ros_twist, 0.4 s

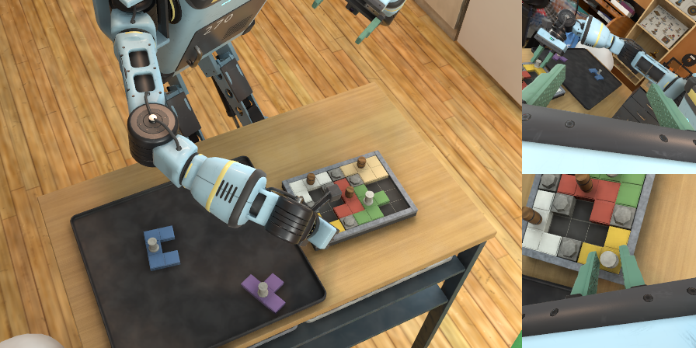R 640 -227 867, -5 59 -80, 100 8 0, 28. L 404 46 1125, 18 -98 -7, -91 -19 36, 110. Base. Camera 1064 -821 1984, -44 42 -79, 69 72 0

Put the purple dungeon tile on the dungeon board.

right_twist: {linear: {x: -0.002, y: -0.016, z: 0.106}, angular: {x: 0.00, y: 0.00, z: -0.07}}
right_gripper: {position: 0.028}
left_twist: {linear: {x: 0.000, y: 0.000, z: 0.000}, angular: {x: 0.00, y: 0.00, z: 0.00}}
left_gripper: {position: 0.110}
cmd_vel: {linear: {x: 0.000, y: 0.000}, angular: {z: 0.000}}
